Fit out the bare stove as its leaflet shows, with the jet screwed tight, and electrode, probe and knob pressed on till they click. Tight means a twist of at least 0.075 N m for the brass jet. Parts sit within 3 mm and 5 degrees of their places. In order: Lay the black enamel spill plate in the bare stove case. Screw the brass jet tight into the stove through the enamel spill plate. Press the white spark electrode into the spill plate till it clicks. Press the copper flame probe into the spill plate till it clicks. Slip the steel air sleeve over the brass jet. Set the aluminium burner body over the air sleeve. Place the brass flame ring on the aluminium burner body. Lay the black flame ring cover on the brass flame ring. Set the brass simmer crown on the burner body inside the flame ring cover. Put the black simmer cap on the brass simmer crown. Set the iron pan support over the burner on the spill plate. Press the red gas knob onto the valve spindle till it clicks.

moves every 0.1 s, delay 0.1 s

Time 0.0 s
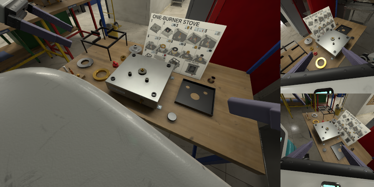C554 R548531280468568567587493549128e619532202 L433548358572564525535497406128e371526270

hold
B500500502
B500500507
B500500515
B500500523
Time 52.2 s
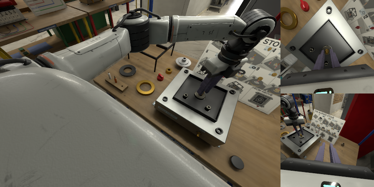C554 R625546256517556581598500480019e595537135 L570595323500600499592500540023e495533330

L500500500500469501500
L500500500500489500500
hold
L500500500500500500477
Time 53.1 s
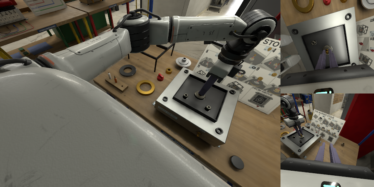C554 R625546256517556581598500480019e595538135 L570595323500600499570501571013e496534330

hold
hold
L501500501500522499500
L501500501500545499500
L501500501500554499500
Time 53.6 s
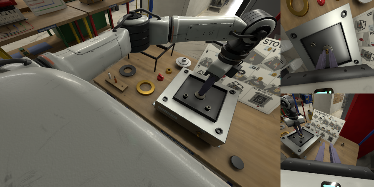C554 R625546256517556581598500480019e595538135 L570595323500600499584501554013e495534330

L501500502500554499500
L501500502500554499500
L501500502500555499500
L501500502500555499500
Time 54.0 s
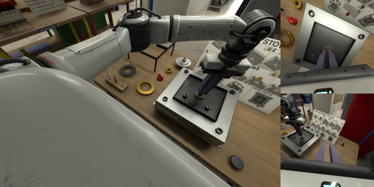C554 R625546256517556581598500480019e595538135 L570595323499600499597501477013e496533330

L502500502500554499500
L502500501500554499500
L502500501500555499500
L502500501499555499500
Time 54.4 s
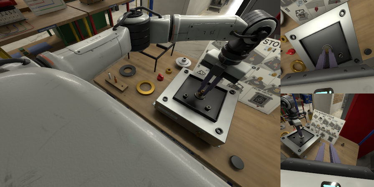C554 R625546256517556581598500480019e595538135 L570595323499600500550500414013e496532330

L502500501499554499500
L502500501499554498500
L502500501500555498500
L502500501500555499500
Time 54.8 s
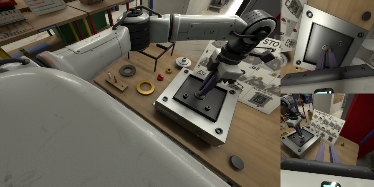C554 R625546256517556581598500480019e595538135 L569595323499600499472499404013e496532330

L502500501499554499500
L502500501499554499500
L502500500500555499500
L502500500500555499500
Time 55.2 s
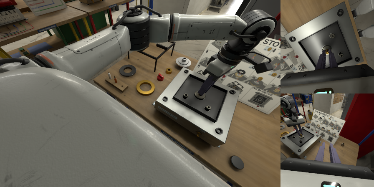C554 R625546256517556581598500480019e595538135 L570595323499600499411499454013e495532330

L502500500499555499500
L501500500499554499500
L501500500500554499500
L501500500500555499500
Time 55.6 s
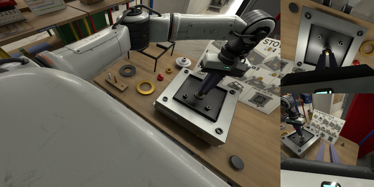C554 R625546256517556581598500480019e595538135 L570595323499600499405500533013e495532330

L501500500500554499500
L501500500500554499500
L501500500500550500510
L501500501500531500500
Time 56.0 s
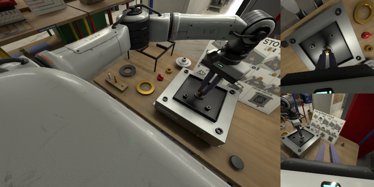C554 R625546256517556581598500480019e595538135 L570595323500600500459500591013e495531330

L501500501500511500500
hold
hold
hold
L500500500500478500500
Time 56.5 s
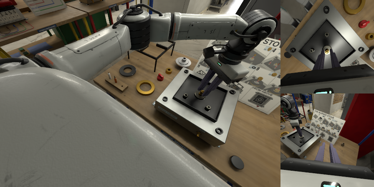C554 R625546256517556581598500480019e595538135 L570595323499600500476500597023e496531330

L500500500500455500500
L499500500500447500500
L499500500500447500500
L500500500500446500500
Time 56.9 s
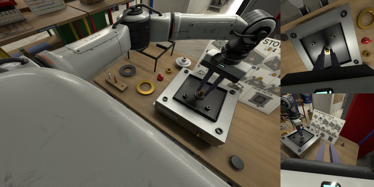C554 R625546256517556581598500480019e595538135 L570595323500600500430500572023e495531330

L500501500500446500500
L500501500500447500500
L500500500500447500500
L500499500500446500500
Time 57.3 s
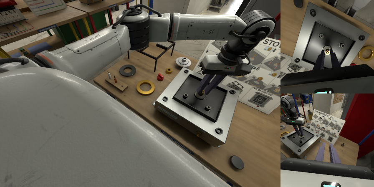C554 R625546256517556581598500480019e595538135 L570595323500600500400500500023e495531330

L500500500500446500500
Re500501500 L500500500500446500500e501504499
L500500500500447501500
L500500500500447500500
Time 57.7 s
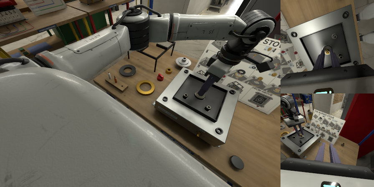C554 R625546256517556581598500480019e595538135 L570595323500600500431500427023e495532330

L500500500500446500500
L500500500500446500500
L501500499500447500500
L500500499500447500500
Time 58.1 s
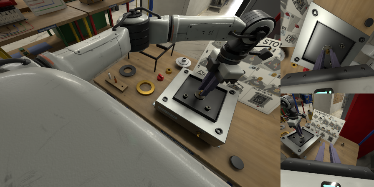C554 R625546256517556581598500480019e595538135 L570595323500600499505499400023e495533330

L500500500500446501500
L500500501500446501500
L500500500500447500500
L500500500500447500500
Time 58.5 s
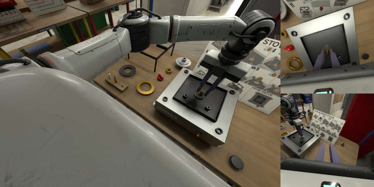C554 R625546256517556581598500480019e595538135 L570595323499600499575500434023e496533330

L500500500500446500500
L500500500500446501500
L500500500500447501500
L500500500501447501500
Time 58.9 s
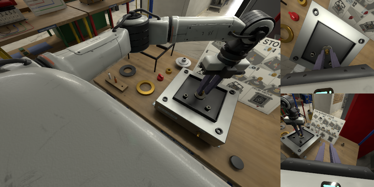C554 R625546256517556581598500480019e595538135 L570595323500600499600500509023e495534330

L500500500501450501500
L500500500500469500500
L500500500500489500500
hold
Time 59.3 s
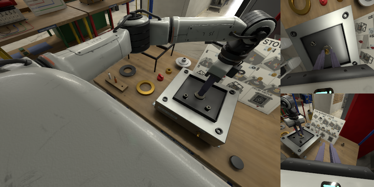C554 R625546256517556581598500480019e595538135 L570595323500600500573500568023e495534330

L500500500500500500486
hold
hold
hold
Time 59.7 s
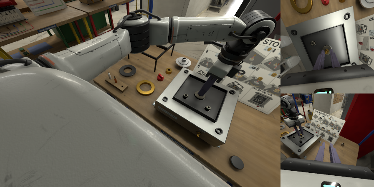C554 R625546256517556581598500480019e595538135 L570595323500600499572501570015e495534330

hold
hold
L501500501500500500496
L501500501500500500504
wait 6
L501500501500523499500
L501500501500546499500
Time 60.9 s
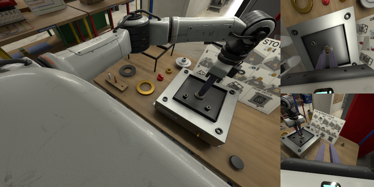C554 R625546256517556581598500480019e595538135 L570595323499600499572501569013e496534330

L501500501500554499500
L501500501500554499500
L501500501500554499500
L501500501500555499500
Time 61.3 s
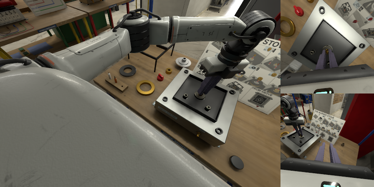C554 R625546256517556581598500480019e595538135 L570595323499600499600501503013e495534330

L501500501500555499500
L502500501500555499500
L502500501499555499500
L502500501499554499500
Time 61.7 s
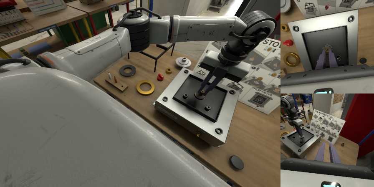C554 R625546256517556581598500480019e595538135 L570595323499600500570500429013e496533330

L502500501500554499500
L502500501500555499500
L502500501500555499500
L502500501499555498500
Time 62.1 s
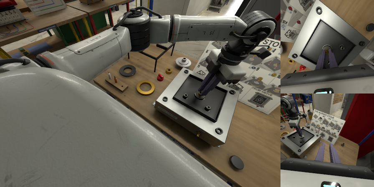C554 R625546256517556581598500480019e595538135 L570595323499600500496499400013e496532330

L502500501499555499500
L502500501500555499500
L502500501500555499500
L502500501499554499500
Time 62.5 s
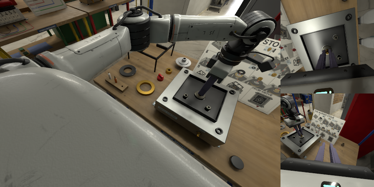C554 R625546256517556581598500480019e595538135 L570595323499600500424499435013e496532330

L502500501499554499500
L501500501500555499500
L501500501500555499500
L501500501500552499500
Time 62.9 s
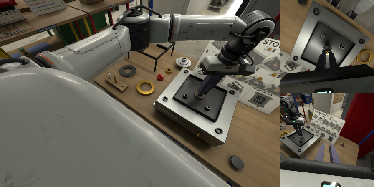C554 R625546256517556581598500480019e595538135 L570595323499600499401499511013e495532330

L501500501500538499500
L501500501500524499500
L501500501500516499500
L501500501500513500500
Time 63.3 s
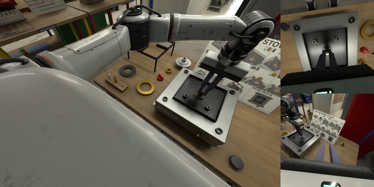C554 R625546256517556581598500480019e595538135 L570595323499600499423500564013e495532330

L501500501500511500500
L501500501500510499500
L501500501500509499500
L501500501500507500500
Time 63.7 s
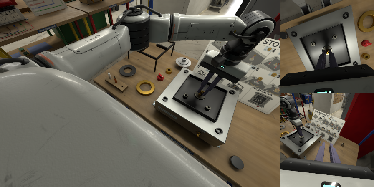C554 R625546256517556581598500480019e595538135 L570595323499600499435500576013e495532330

L501500501500506500500
L501500501501506499500
L501500501501506499500
L501500501500506500500
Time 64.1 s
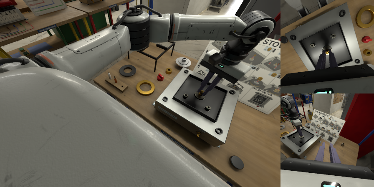C554 R625546256517556581598500480019e595538135 L570595323499600499442500582013e495532330

hold
hold
L501500500500500499518
hold
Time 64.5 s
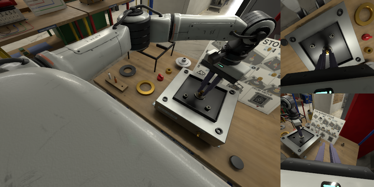C554 R625546256517556581598500480019e595538135 L570595323499600499446500584013e496531330

hold
hold
hold
L499500500
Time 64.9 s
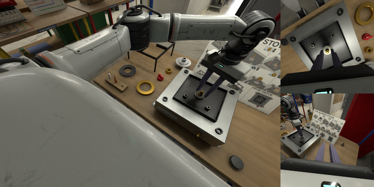C554 R625546256517556581598500480019e595538135 L570595323500600499446500584031e495532330

hold
hold
hold
L500489500
L498478501500499500511
